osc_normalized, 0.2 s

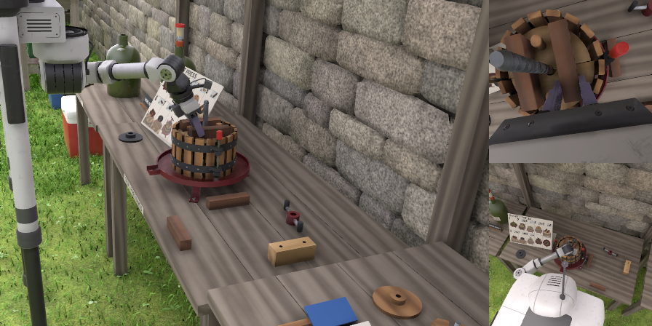R 656 103 200, 42 0 -91, -1 -100 0, 31. Base. Camera 61 -1405 794, 42 82 -40, 90 -42 7

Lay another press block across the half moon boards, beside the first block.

[0.004, 0.000, -0.005, -0.002, 0.009, 0.002, 0.25, 0.000, 0.000, 0.000]
